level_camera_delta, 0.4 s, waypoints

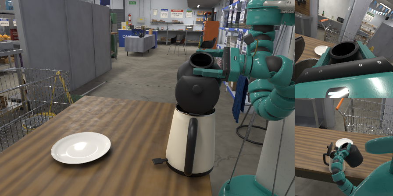R 168 110 680, -97 0 26, 22 -54 82, 80. Camera 431, 1 33 94, 100 -3 0

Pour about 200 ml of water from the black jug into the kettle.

R492506466533498492490
